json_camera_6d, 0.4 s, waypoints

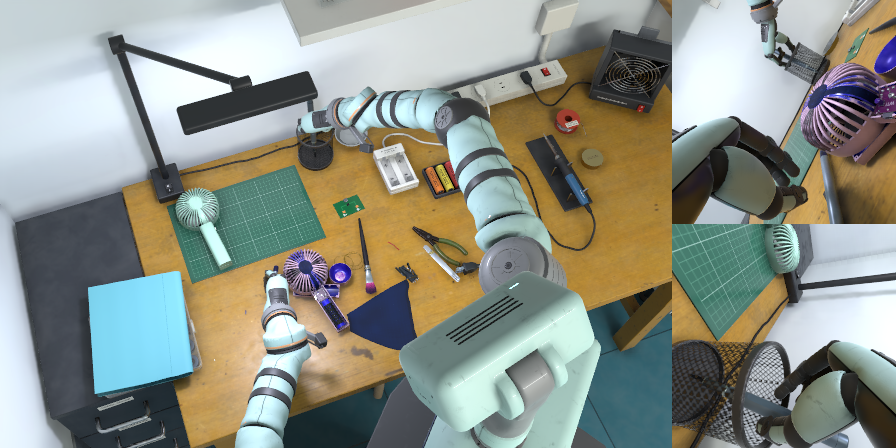R -51 -216 1672, -9 -10 99, -99 14 -8, 12, tips 13 22 105, 13 57 106, 6 37 59. L -129 133 1530, -29 9 95, 4 100 -8, 9, tips 12 -29 104, 17 -50 105, 4 -50 105. Camera 1460, 0 -48 -88
{"right": {"position": [-0.051, -0.216, 1.672], "rotation": [0.129, 0.985, 0.114, -0.987, 0.138, -0.076], "gripper": 0.012, "thumb": [0.013, 0.022, 0.105], "index": [0.013, 0.057, 0.106], "middle": [0.006, 0.037, 0.059]}, "left": {"position": [-0.129, 0.133, 1.530], "rotation": [0.957, -0.021, 0.288, 0.045, 0.996, -0.076], "gripper": 0.009, "thumb": [0.012, -0.029, 0.104], "index": [0.017, -0.050, 0.105], "middle": [0.004, -0.050, 0.105]}}

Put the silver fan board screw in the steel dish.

{"right": {"position": [-0.051, -0.216, 1.664], "rotation": [0.129, 0.985, 0.114, -0.988, 0.138, -0.076], "gripper": 0.013, "thumb": [0.013, 0.021, 0.105], "index": [0.012, 0.057, 0.106], "middle": [0.006, 0.037, 0.062]}, "left": {"position": [-0.129, 0.133, 1.530], "rotation": [0.957, -0.021, 0.288, 0.045, 0.996, -0.076], "gripper": 0.008, "thumb": [0.012, -0.029, 0.104], "index": [0.018, -0.050, 0.106], "middle": [0.004, -0.050, 0.106]}}
